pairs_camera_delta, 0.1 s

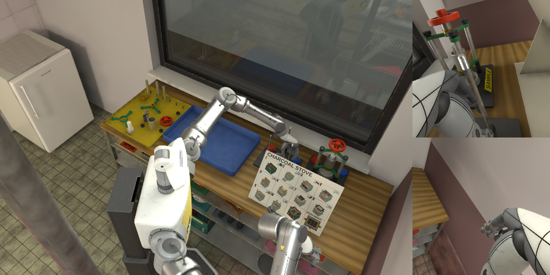R 315 406 1187, 1 68 74, 100 5 -6, 104, tips 9 -10 133, 25 112 135, 6 113 135, -11 113 131. L 470 113 1919, -7 88 47, -98 -14 11, 17, tips 15 -28 134, 17 -74 136, 7 -48 78, -11 -43 71. Base. Camera 2407, -1 -67 -74

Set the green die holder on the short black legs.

R: position x=+0 y=+0 z=+0 rotation rx=+0.1 ry=+0.0 rz=+0.0 thumb thumb_x=+0 thumb_y=+0 thumb_z=+0 ring ring_x=+0 ring_y=+0 ring_z=+0 | L: position x=-6 y=-28 z=-26 rotation rx=+2.4 ry=-6.0 rz=-6.1 grip=+5 thumb thumb_x=-1 thumb_y=+5 thumb_z=+0 index index_x=-1 index_y=-4 index_z=+0 middle middle_x=+0 middle_y=+0 middle_z=+2 ring ring_x=+0 ring_y=+0 ring_z=+0 | base forward=+0 left=+0 turn_left=+0.0
